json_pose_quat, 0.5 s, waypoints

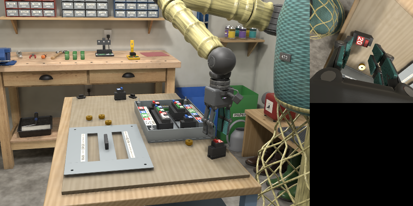R 531 108 108, 0 0 -100, 99 15 0, 48. Base. Camera 1054 1020 528, -30 -90 -31, -95 31 2
{"arm": {"position": [0.531, 0.108, 0.108], "rotation": [0.001, 0.650, 0.760, 0.000], "gripper": 0.048}, "base": [0.000, 0.000, 0.000]}

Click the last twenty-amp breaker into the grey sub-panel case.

{"arm": {"position": [0.530, 0.108, 0.073], "rotation": [-0.002, 0.651, 0.759, -0.002]}}
